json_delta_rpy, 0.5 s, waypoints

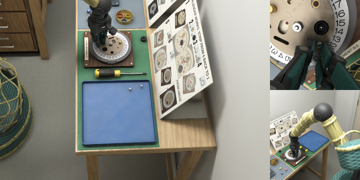R 663 -239 56, -3 6 -100, -94 -35 1, 14. Camera 477 -1299 1396, 18 50 -85, 97 -23 7

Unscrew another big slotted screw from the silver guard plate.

{"arm": {"position": {"x": -8.4, "y": -8.5, "z": -1.5}, "rotation": {"roll": 0.7, "pitch": 0.0, "yaw": 37.9}, "grip": 0.00}}
